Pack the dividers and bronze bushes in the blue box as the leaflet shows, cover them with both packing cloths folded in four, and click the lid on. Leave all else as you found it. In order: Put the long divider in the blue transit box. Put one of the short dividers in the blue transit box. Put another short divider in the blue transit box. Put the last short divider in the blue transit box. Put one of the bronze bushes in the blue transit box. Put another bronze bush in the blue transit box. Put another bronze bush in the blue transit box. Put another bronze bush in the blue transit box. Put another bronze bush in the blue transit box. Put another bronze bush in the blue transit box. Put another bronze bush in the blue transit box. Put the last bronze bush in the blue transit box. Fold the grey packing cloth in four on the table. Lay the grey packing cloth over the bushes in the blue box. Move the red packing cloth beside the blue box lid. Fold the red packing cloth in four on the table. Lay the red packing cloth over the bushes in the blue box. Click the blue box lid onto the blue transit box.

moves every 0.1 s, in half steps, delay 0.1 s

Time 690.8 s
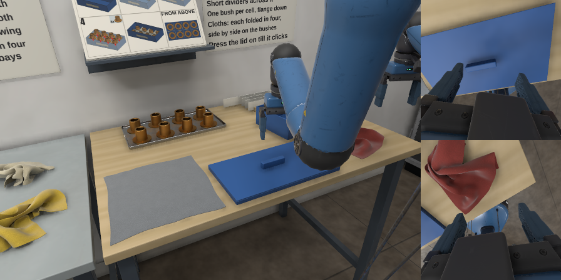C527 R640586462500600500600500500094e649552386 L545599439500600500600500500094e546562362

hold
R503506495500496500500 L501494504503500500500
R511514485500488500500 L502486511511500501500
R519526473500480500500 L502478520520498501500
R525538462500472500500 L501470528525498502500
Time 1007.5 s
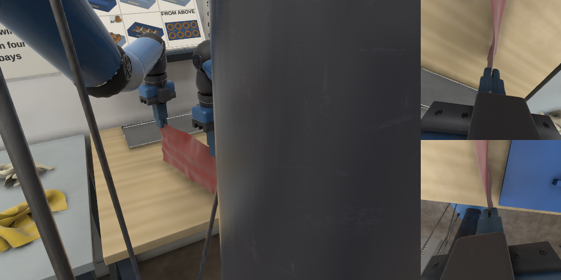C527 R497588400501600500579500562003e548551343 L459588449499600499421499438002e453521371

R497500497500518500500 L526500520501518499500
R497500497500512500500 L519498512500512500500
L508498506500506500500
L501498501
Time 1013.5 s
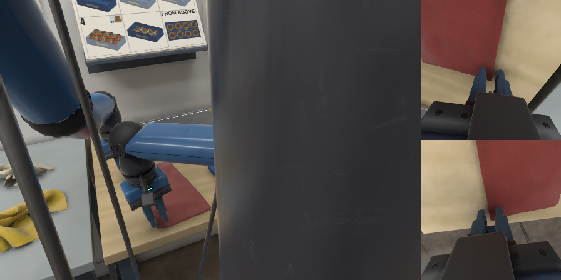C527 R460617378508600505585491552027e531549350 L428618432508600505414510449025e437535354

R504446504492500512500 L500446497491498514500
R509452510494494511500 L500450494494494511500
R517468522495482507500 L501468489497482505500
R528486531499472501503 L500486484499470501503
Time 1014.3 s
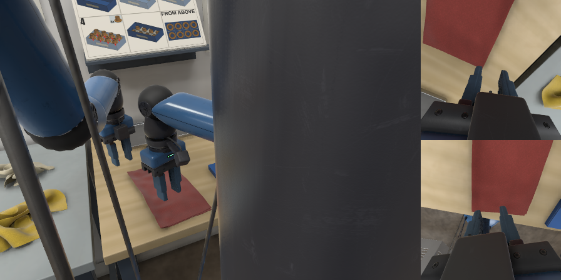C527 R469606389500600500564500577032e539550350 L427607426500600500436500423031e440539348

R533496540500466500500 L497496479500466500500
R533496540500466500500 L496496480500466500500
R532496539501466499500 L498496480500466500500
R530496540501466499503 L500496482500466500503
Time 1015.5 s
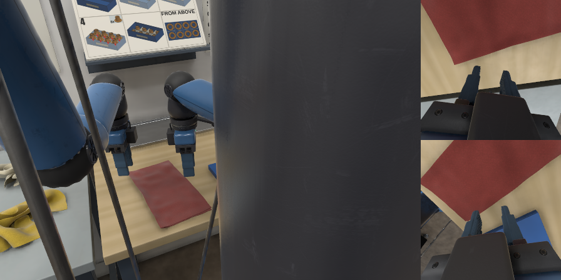C527 R478606411500600499493501600038e536550355 L434606414500600499507499400037e443545335

R484502525500466500500 L532504482500468500500
R483502523501466501500 L532504482500466500500
R483504523501466501500 L532502482500466500500
R485504522500468500503 L531504481500468500503
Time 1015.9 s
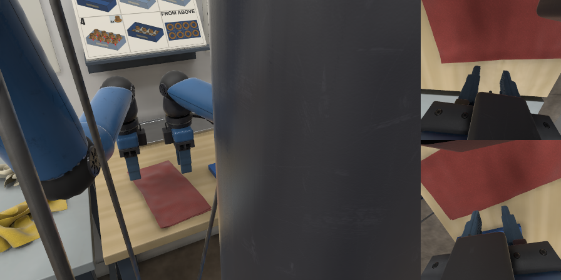C527 R473607417500600500464500593038e530548361 L443607409500600500536500407037e445547329

R488502519500474500500 L525504483500472500500
R491500514500480500500 L519502488500480500500
R494500508
hold
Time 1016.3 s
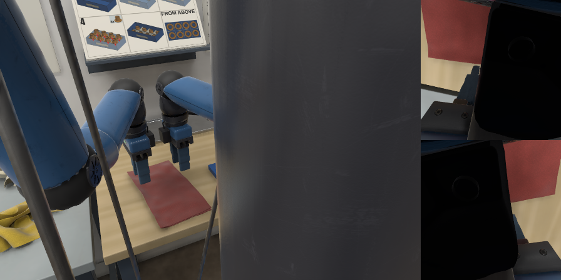C527 R471608421500600499450501587041e527547364 L447608406499600500550500413040e446548327

hold
hold
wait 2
R501510499 L501510499
R501524499 L503524500501498499500
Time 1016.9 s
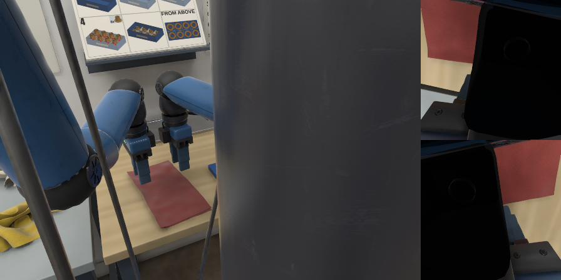C527 R471608421500600499450501587041e527547364 L447608406500600500549500413040e446548327

R503538500 L503538500
R501546501501500501500 L503548500
R500546500 L503546503
R500540500 L503538503
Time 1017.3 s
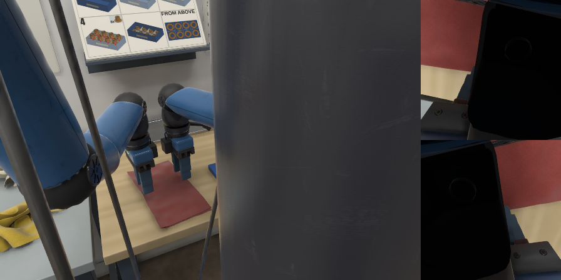C527 R472618421500600500450500587041e527547364 L447618407500600500550500414040e447548328

R500526500 L503526500
R500514500 L501516499
R500510500 L500510500500500500497
R500510500 L500508500500500500509
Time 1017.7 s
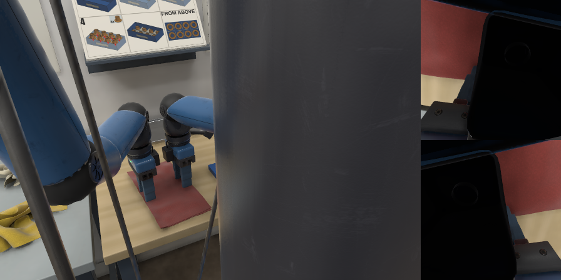C527 R472623421500600500450500587041e527547365 L448623407500600500550500414040e447547329

R500506500500500500497 L500506500
R501504499500500500496
R500504500500500500509
hold
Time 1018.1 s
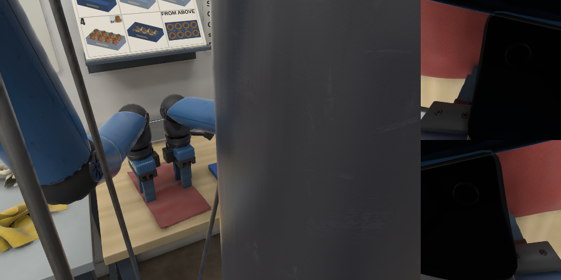C527 R472623421500600500450500587037e526547365 L448623407500600500550500414039e447547329

hold
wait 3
R501504499500500500494 L500502500500500500494
hold
hold
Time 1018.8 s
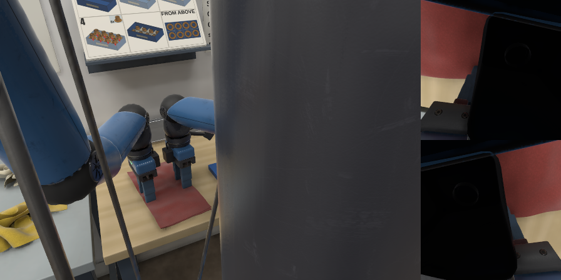C527 R472623421500600500450500587039e526547365 L448623407500600500550500414039e447547329

hold
hold
hold
R500504500500500500495 L499502499500500500495
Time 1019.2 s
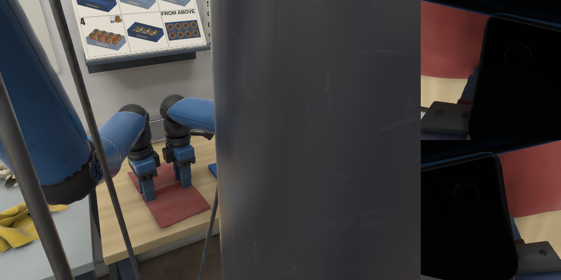C527 R472623421500600500450500587034e527547365 L448623407500600500550500414033e447547329

hold
hold
hold
R500504500500500500495 L500502500499500499495
hold
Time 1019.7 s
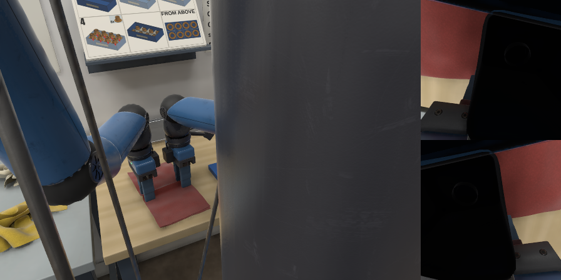C527 R472623421500600500450499587025e526547365 L448623407500600500550500414024e447547329

hold
hold
R501504499500498500494 L499502501500500500495
hold
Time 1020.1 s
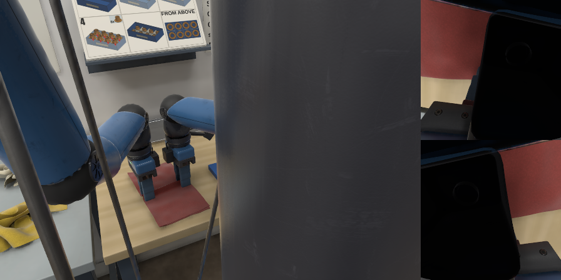C527 R472623421500600500450499586019e527547365 L448623407501600500550500414019e446547329

hold
hold
R500504500500500500495 L499502499499500501495
hold
L500502500500500500500
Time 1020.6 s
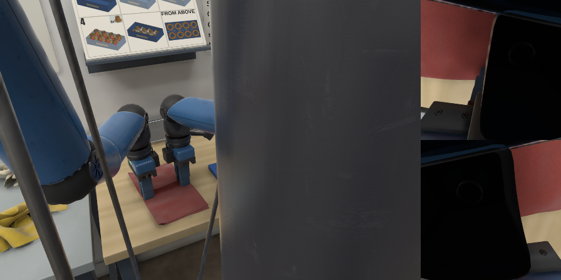C527 R472623421500600501450499586014e527547365 L447623407501600500550500413014e447547329

hold
R500504500499502499495 L500502500500500500495
hold
R501504501500500500500
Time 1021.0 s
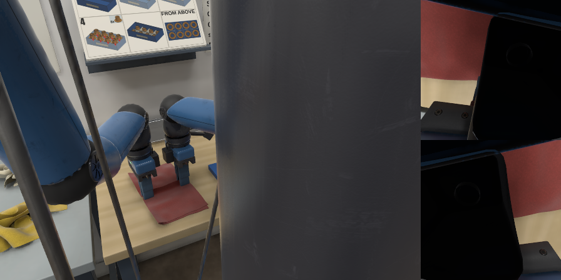C527 R472623421500600500450500587009e526546365 L448623407501600500550500413009e447547329

hold
R501504499500500500497 L500502500500500500497
hold
R501504499500500500504 L500502500500500500503
hold
R501504499500500500495 L500502500500500500495
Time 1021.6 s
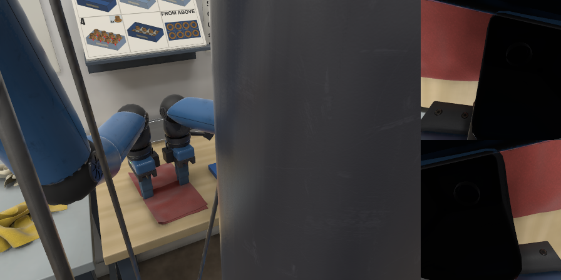C527 R472623421500600501450499587003e527547365 L448623407501600500550500413004e447547329

hold
hold
hold
hold
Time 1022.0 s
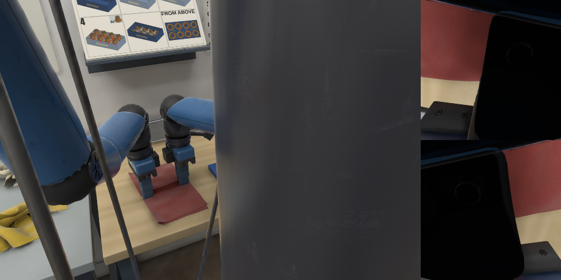C527 R472623421500600501450499587003e527547365 L448623407501600501550500413003e447547329

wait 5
R501498499 L499496499
R501490499 L499488499
R500480500 L500480500
R500472500 L500472500
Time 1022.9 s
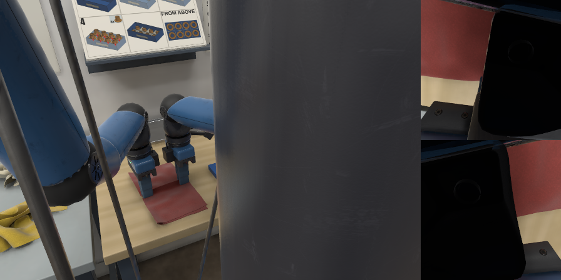C527 R472621421500600501450499587003e527547364 L447622407501600501550500413003e447548328

R501470499 L500470497
R501472499 L500472497
R500478500 L500476500
R500484500 L500482500
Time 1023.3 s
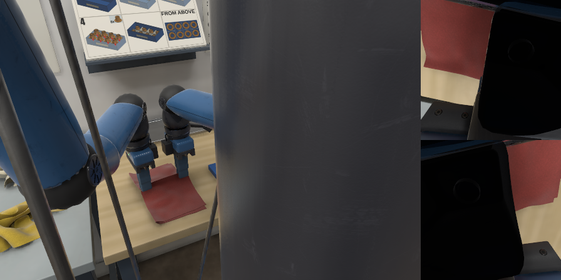C527 R472615421499600501450499587003e528547364 L447615407501600501550500413003e446548327

R500490500
hold
R500500500
hold
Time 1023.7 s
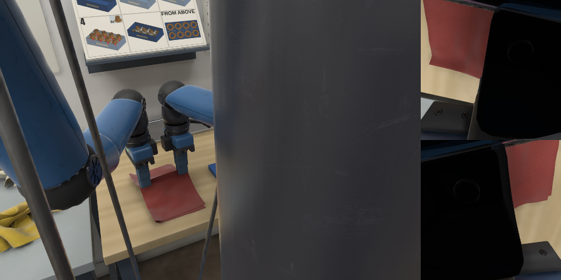C527 R472614421500600501450499587003e528547364 L447614407501600500550500413003e446548327

hold
R499498499 L500504500
R496498498499500501500 L500508500502500496500
R495498497497500503500 L500512500503500492500
R493496495497500503500 L500518500505500493500
